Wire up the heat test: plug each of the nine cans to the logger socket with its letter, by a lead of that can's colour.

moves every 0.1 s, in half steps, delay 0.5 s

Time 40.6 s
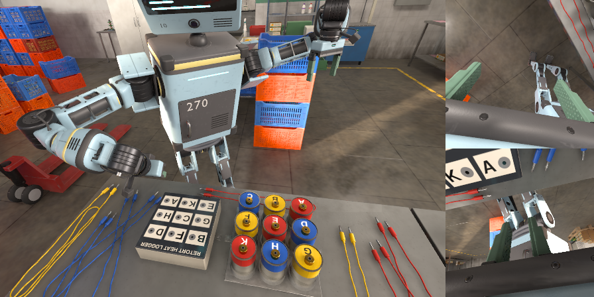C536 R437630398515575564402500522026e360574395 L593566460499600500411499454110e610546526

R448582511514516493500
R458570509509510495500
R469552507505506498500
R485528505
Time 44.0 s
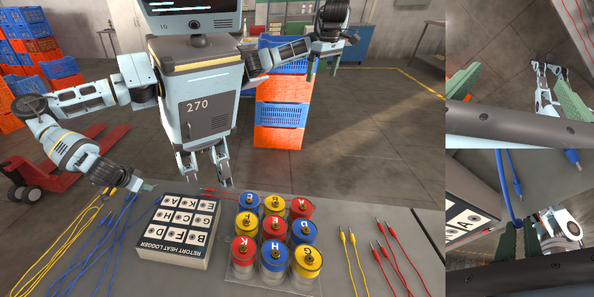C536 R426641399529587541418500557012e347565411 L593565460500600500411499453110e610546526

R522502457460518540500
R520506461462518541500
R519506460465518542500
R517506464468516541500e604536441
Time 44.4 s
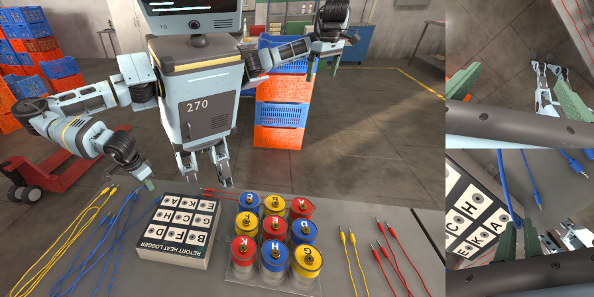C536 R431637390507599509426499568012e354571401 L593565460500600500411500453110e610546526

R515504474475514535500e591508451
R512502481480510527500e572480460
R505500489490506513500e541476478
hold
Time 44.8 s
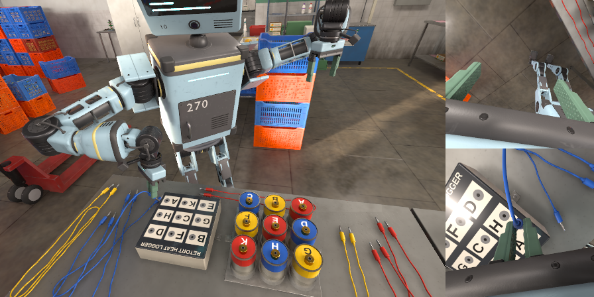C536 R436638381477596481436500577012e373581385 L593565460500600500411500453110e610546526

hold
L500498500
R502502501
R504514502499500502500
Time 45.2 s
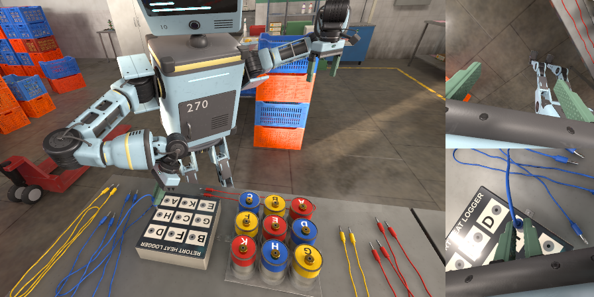C536 R439638375454583468443501582012e389580377 L593565460500600499411499453110e610546526

R503526503
R503524503
R502516501
R500512500
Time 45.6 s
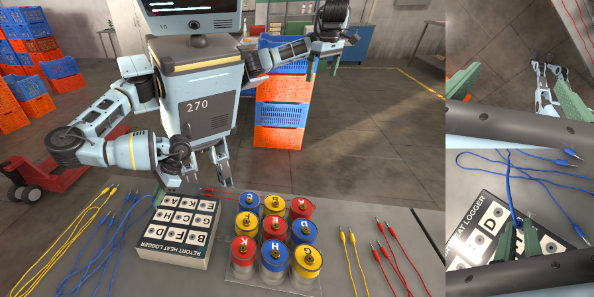C536 R439638375454583468444500583012e389580377 L593565460500600500411499453110e610546526

R500510500
R500506500
hold
hold
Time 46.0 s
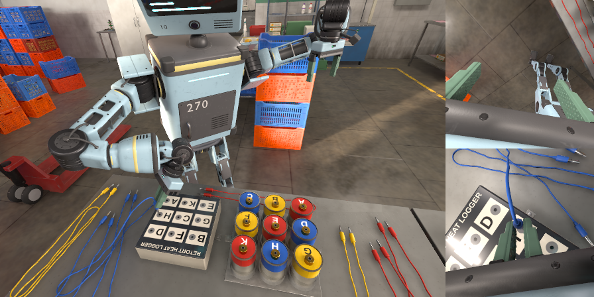C536 R439642375453582468444500583012e390583377 L593565460500600500411499453110e610546526

hold
R498502499
R498506499
R498510499
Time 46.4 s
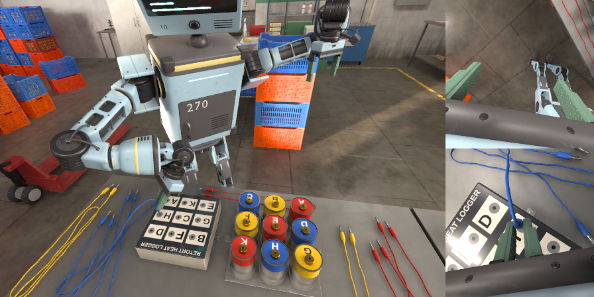C536 R440644375453582468444500583012e390583377 L593565460500600500411499453110e610546526

R498512499
R497512501
R497512501
R498514499
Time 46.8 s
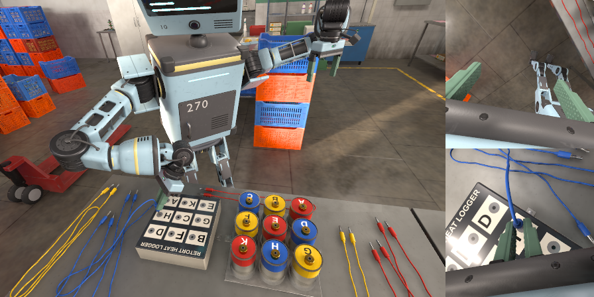C536 R440645375453583468444500583012e390583377 L593565460500600500411499453110e610546526

R498514499
R498514499
R497516501
R498518499
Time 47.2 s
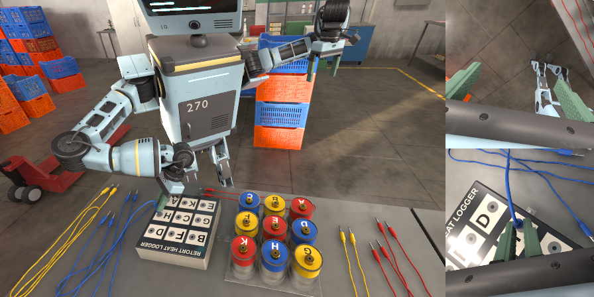C536 R440647375453582468444501583012e391584377 L593565460500600500411499453110e610546526

R498520499
R496518498
R496518500
R496516500
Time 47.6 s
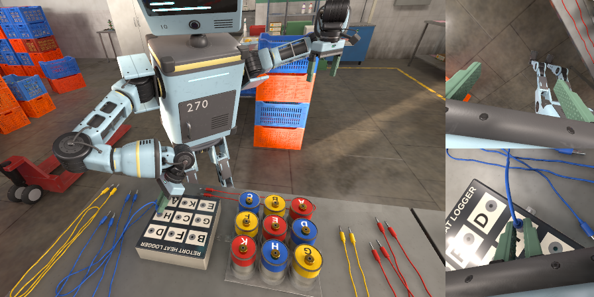C536 R440648375453582467444501583012e391585377 L593565460500600500411499453110e610546526

R496516500
R496518498502500501500
R496522498
hold
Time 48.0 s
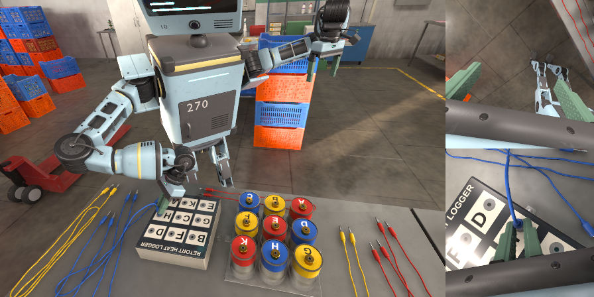C536 R440650375453582468444501583012e391586378 L593566460500600500411499453110e610546526

hold
R496516500
R496510500
R496506500
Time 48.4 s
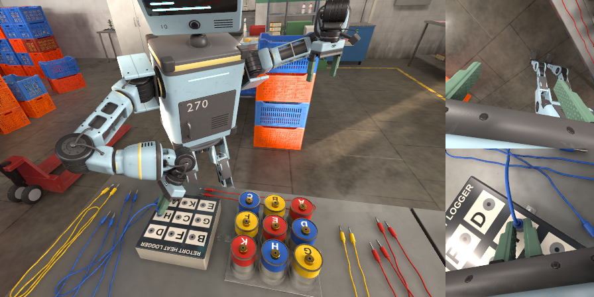C536 R440650375452581467444500583012e392587378 L593565460500600499411499453110e610546526

R496506500503500499514
hold
R498504499
hold
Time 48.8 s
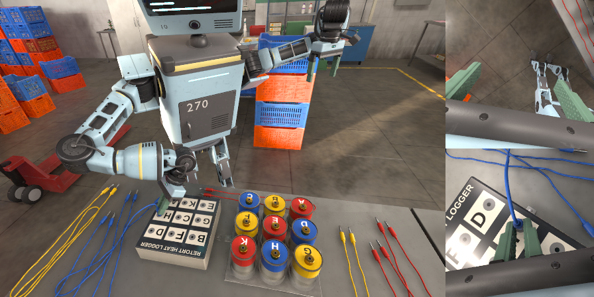C536 R440651375452581467444500583012e392587378 L593566460499600500411499453110e610546526

R506496502
R521474513
R538444524503498499500e535478482
R536420523504496495500e528452479
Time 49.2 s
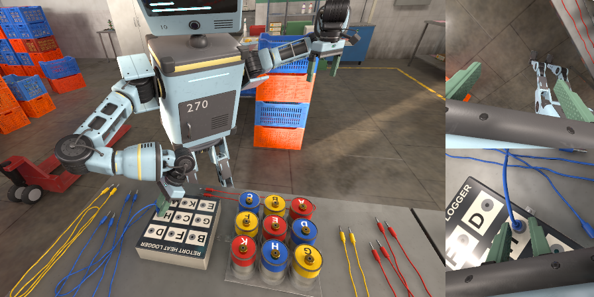C536 R439651375452582468444500583026e391587378 L593565460500600500411499453110e610546526

R521412513508492490500e497432486
R489436491518482477500e430422512
R459468474529474466500e366436547
R443490470535468462500
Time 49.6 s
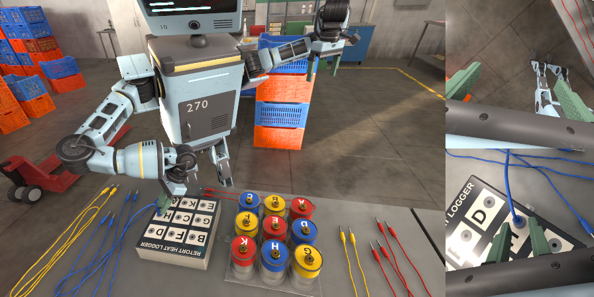C536 R443645378453582468443499582026e395585376 L593565460500600500411500453110e610546526

R442500472537468463500
R443504477538468466500
R440506484541466469500
R434508492542466472500
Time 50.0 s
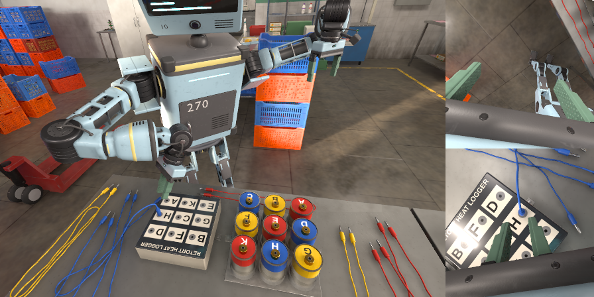C536 R442631377470592475433499575026e382570379 L593565460499600500411499453110e610546526

R433514501544466472500
R431528515545466475500
R434542529547466480500
R438554546548466483500
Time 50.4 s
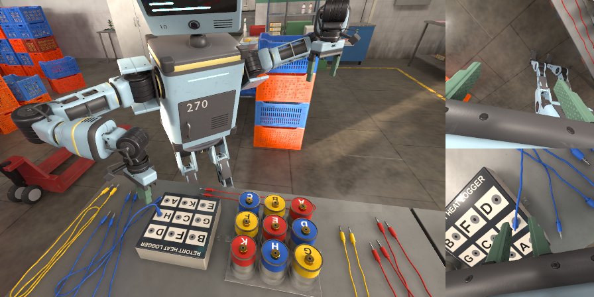C536 R429632372498600500417499556026e357567397 L593565460500600500411499453110e610546526

R445562560549466486500
R452566569549466490500
R461566575551466493500
R469566580549468496500
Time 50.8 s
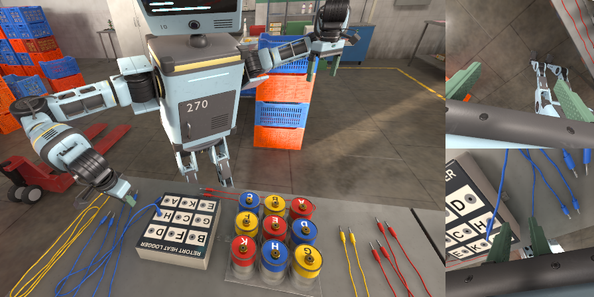C536 R415637375512593534406500534026e350567405 L593565460500600499411499453110e610546526

R476564581542472498500
R483554567530480500500
R490540546517488501500
R495520524508494501500
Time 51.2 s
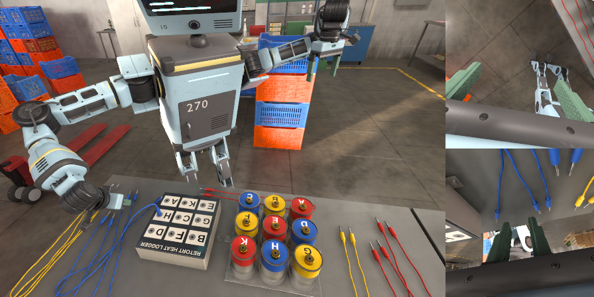C536 R404651389507573568400500510026e354572400 L593565460500600500411499453110e610546526

R499506508
hold
hold
R502510512498504499496
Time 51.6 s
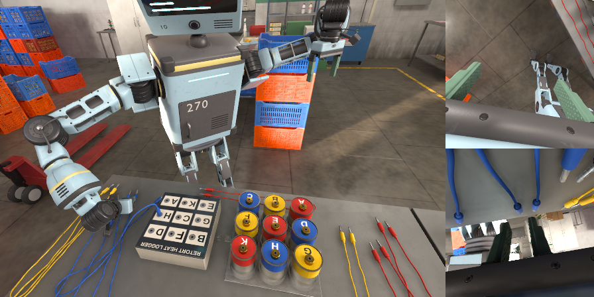C536 R401663403496554584400501494026e360580396 L593565460500600500411499453110e610546526

R503520525496506500500
R500520530
R499516528
R499514517
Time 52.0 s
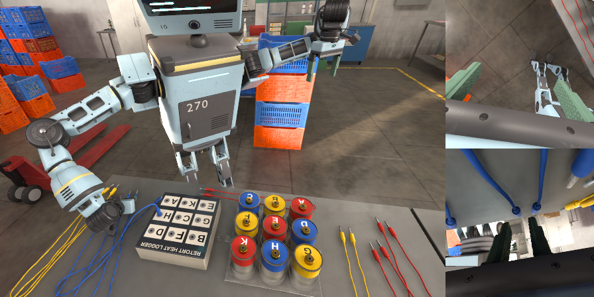C536 R400664404495553585400501494026e361581395 L593565460500600500411499453110e610546526

R500512504
R500510500
R500510500
hold
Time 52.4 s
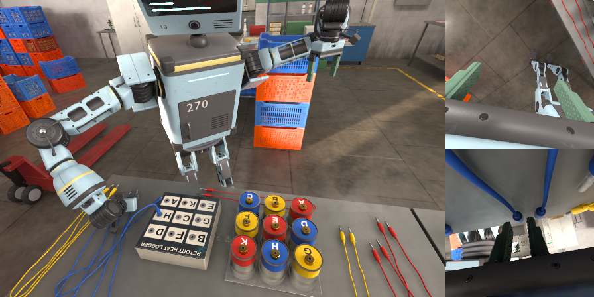C536 R401668410497555584400500496022e359581397 L593565460500600500411499453110e610546526

hold
hold
R500504500498500499478
R501496498
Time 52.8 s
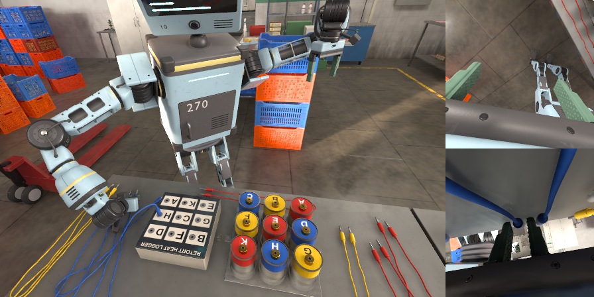C536 R401670410497554584400500496022e360582397 L593565460500600500411499453110e610546526

R507468492492502499500
R515436485483506499500
R524416473474508500500
R530410463468510500500
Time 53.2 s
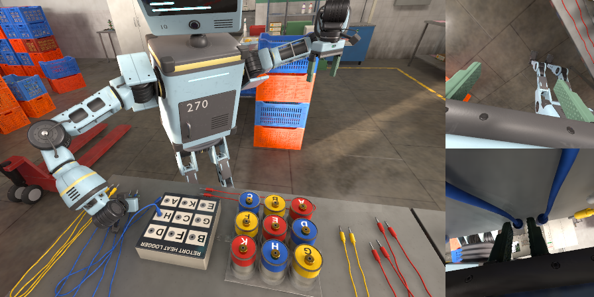C536 R400670410497554584400500496015e360582397 L593565460500600500411499453110e610546526

R536412454459514500500
R541416448454516503500
R546422441448516505500
R548428435446516506500
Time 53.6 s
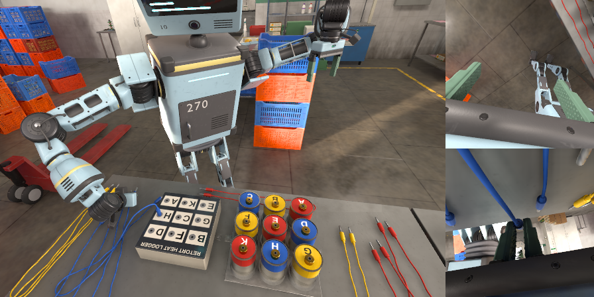C536 R403658407500564577400500500012e354575401 L593565460500600500411499453110e610546526

R547436433443518507500
R545444432442518509500
R545450432443518511500
R545456432445518514500
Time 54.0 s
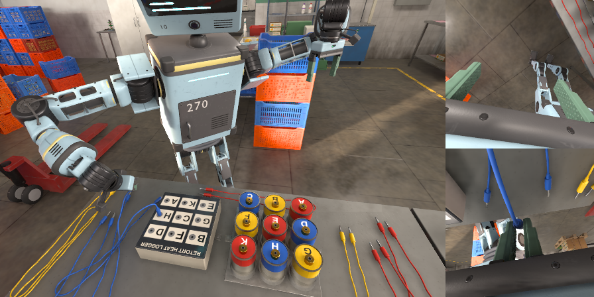C536 R412640396505586550401500510012e348567409 L593565460500600500411499453110e610546526

R543466431444518516500e542502444
R543478433445518518500
R541492432444518520500
R539512436448518522500
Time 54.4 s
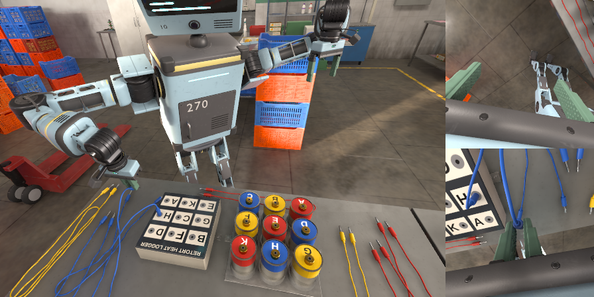C536 R422627382503600509403500523012e349565407 L593565460500600500411499453110e610546526

R531548450458514517500
R520578467471508512500
R509580484484504507500
R500564496
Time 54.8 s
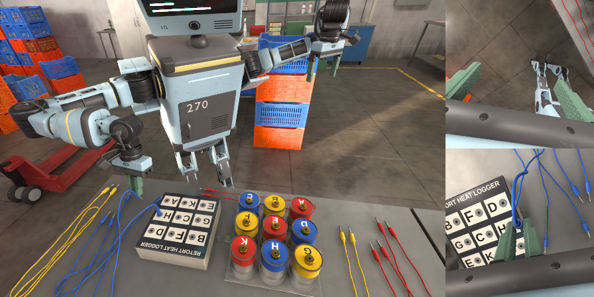C536 R431622367488594469407500536012e360567393 L593565460500600500411499453110e611546526

R497536501
hold
R500502500
hold
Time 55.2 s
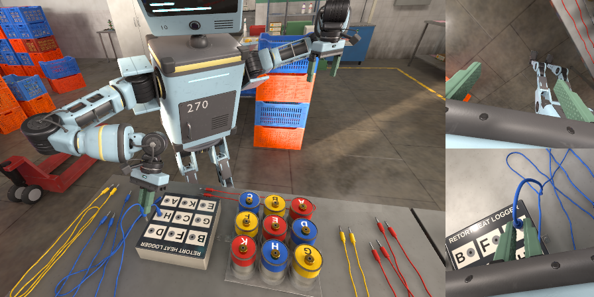C536 R436635359476583450410501543012e372575384 L593565460500600500411499453110e611546525

hold
hold
R500504500
R504514502502500501500
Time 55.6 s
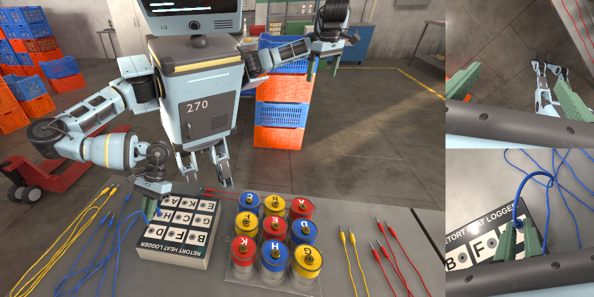C536 R436639359476583449410501543012e373577384 L593565460500600500411499453110e610546526

R506520502
R504518502
R500514500
R498512499
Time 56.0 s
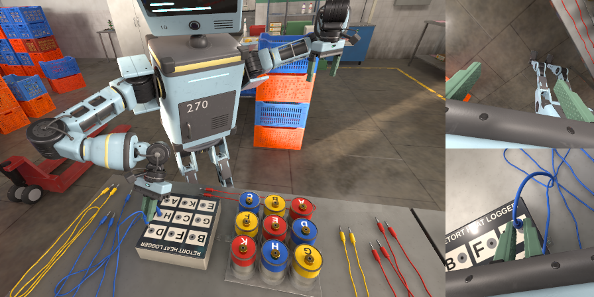C536 R436639359476583450410501543012e373577384 L593565460500600500411499453110e610546526

R500510500
hold
hold
hold
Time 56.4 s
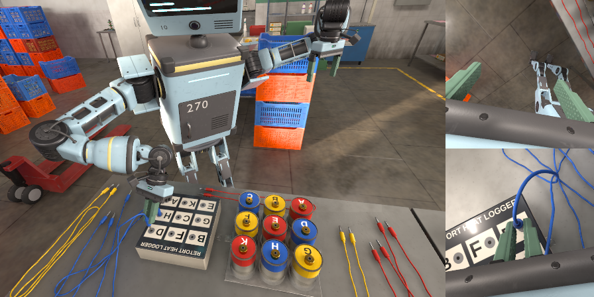C536 R437643359476583450410500543012e374579384 L593565460500600500411499453110e611546526

R499500502
R500504500
R500508500
R500510500
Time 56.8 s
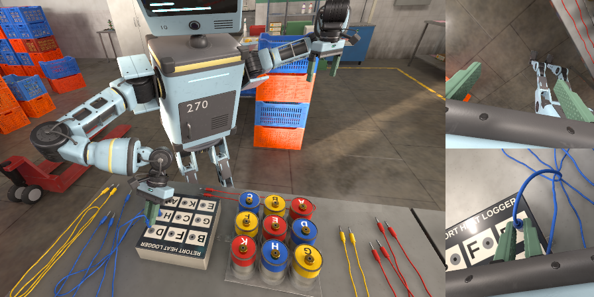C536 R437645359476583450410500543012e374579384 L593565460500600500411499453110e610546526

R500510500
R500512500
R500514500502500501500
R500516500
R497516501
R497516501
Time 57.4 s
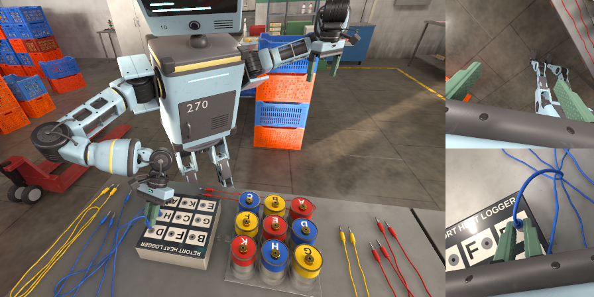C536 R437646359476583450410500543012e375580384 L593565460500600500411499453110e610546526

R498518499
R498520499
R498524499
R498524499
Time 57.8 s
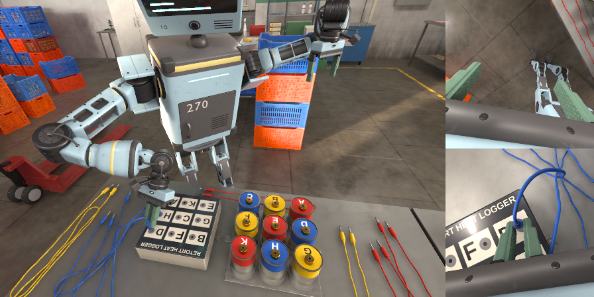C536 R437648359476583450410500543012e375581384 L593565460500600500411499453110e610546526

R498522499502500501500
R498520499
R498520499
R498522499
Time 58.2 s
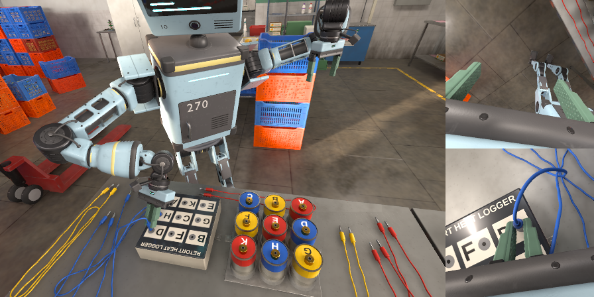C536 R437649359475583450410500544012e376582384 L593566460500600500411499453110e611546526

R498522499
R498522499
hold
hold
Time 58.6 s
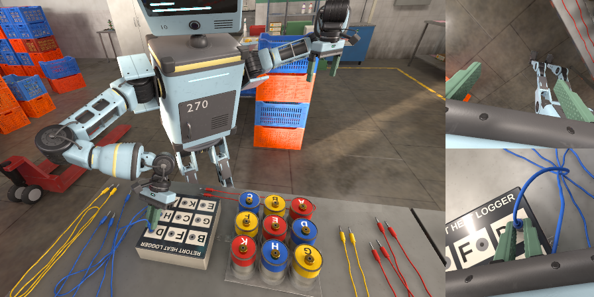C536 R437650359475582449410500544012e376582384 L593565460500600500411499453110e610546526

R498514499
R498508499
R498506499
R498506499503500499514
hold
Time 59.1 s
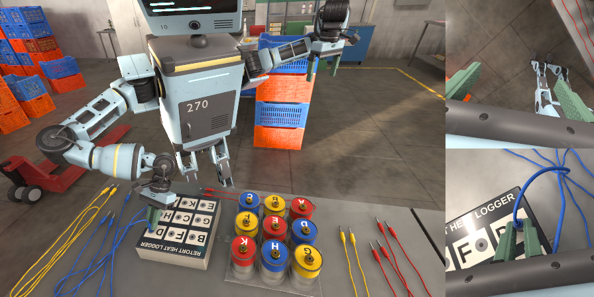C536 R437651359475582449410500544012e376583383 L593565460500600499411499453110e611546526

hold
hold
R500494504
R511472522
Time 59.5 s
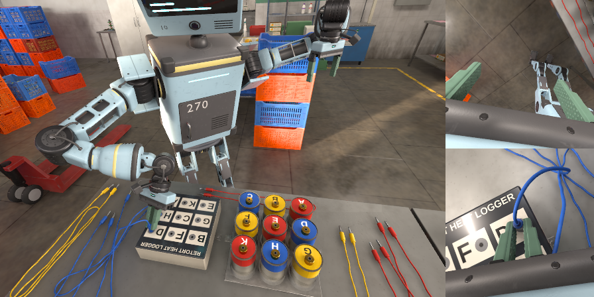C536 R437651359475583450410499543012e376582384 L593565460500600500411499453110e611546526

R521444539501500498500
R517420544504498495500
R505412536511494494500e481458505
R478436521528488490500
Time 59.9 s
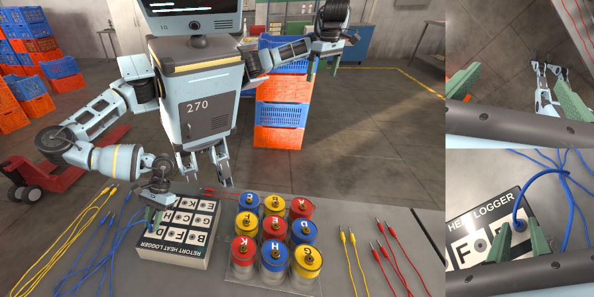C536 R437651359475583450410499544026e376582384 L593565460500600499411499453110e610546526

R455468510545482484500
R442492504554480479500
R440500504556480480500
R439506505556480484500
